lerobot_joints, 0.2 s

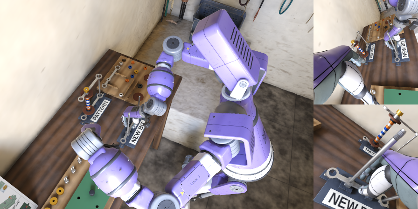R joints 109 9 -111 108 45 -83 115, 441 67 62, -1 1 -100, 100 -8 -1, 15, tips 15 31 125, 24 61 127, 6 62 125, -10 42 58. L joints 85 68 -39 92 105 -87 -40, 479 326 266, 0 0 -100, -47 88 0, 96, tips 15 12 123, 21 -106 124, 4 -106 125, -13 -107 122. Torso joints 466. Base. Camera 214 745 1156, 11 -61 -78, -93 -34 13
{"right_j1.pos": 108.8, "right_j2.pos": 8.6, "right_j3.pos": -110.8, "right_j4.pos": 108.3, "right_j5.pos": 44.7, "right_j6.pos": -83.5, "right_j7.pos": 115.0, "right_grip.pos": 16, "right_thumb_x.pos": 14.5, "right_thumb_y.pos": 31.1, "right_thumb_z.pos": 125.2, "right_index_x.pos": 24.2, "right_index_y.pos": 60.9, "right_index_z.pos": 126.6, "right_middle_x.pos": 6.3, "right_middle_y.pos": 62.1, "right_middle_z.pos": 125.2, "right_ring_x.pos": -10.0, "right_ring_y.pos": 42.4, "right_ring_z.pos": 57.9, "left_j1.pos": 84.9, "left_j2.pos": 67.9, "left_j3.pos": -39.4, "left_j4.pos": 91.7, "left_j5.pos": 105.0, "left_j6.pos": -87.4, "left_j7.pos": -39.5, "left_grip.pos": 100, "left_thumb_x.pos": 15.1, "left_thumb_y.pos": 12.0, "left_thumb_z.pos": 123.1, "left_index_x.pos": 21.1, "left_index_y.pos": -105.7, "left_index_z.pos": 124.2, "left_middle_x.pos": 4.0, "left_middle_y.pos": -106.2, "left_middle_z.pos": 125.3, "left_ring_x.pos": -12.5, "left_ring_y.pos": -106.9, "left_ring_z.pos": 121.5, "t1.pos": 465.7, "forward.pos": 0.0, "left.pos": 0.0, "turn_left.pos": 0.0}

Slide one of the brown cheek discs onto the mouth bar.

{"right_j1.pos": 113.2, "right_j2.pos": 9.7, "right_j3.pos": -107.0, "right_j4.pos": 111.1, "right_j5.pos": 50.1, "right_j6.pos": -85.8, "right_j7.pos": 113.1, "right_grip.pos": 25, "right_thumb_x.pos": 14.6, "right_thumb_y.pos": 27.4, "right_thumb_z.pos": 124.2, "right_index_x.pos": 24.2, "right_index_y.pos": 66.8, "right_index_z.pos": 125.6, "right_middle_x.pos": 6.3, "right_middle_y.pos": 66.1, "right_middle_z.pos": 125.3, "right_ring_x.pos": -9.9, "right_ring_y.pos": 40.7, "right_ring_z.pos": 63.6, "left_j1.pos": 84.8, "left_j2.pos": 67.9, "left_j3.pos": -39.5, "left_j4.pos": 91.7, "left_j5.pos": 105.0, "left_j6.pos": -87.3, "left_j7.pos": -39.6, "left_grip.pos": 100, "left_thumb_x.pos": 15.1, "left_thumb_y.pos": 12.0, "left_thumb_z.pos": 123.1, "left_index_x.pos": 21.1, "left_index_y.pos": -105.7, "left_index_z.pos": 124.2, "left_middle_x.pos": 4.0, "left_middle_y.pos": -106.2, "left_middle_z.pos": 125.3, "left_ring_x.pos": -12.5, "left_ring_y.pos": -106.9, "left_ring_z.pos": 121.5, "t1.pos": 466.4, "forward.pos": 0.0, "left.pos": 0.1, "turn_left.pos": 0.0}
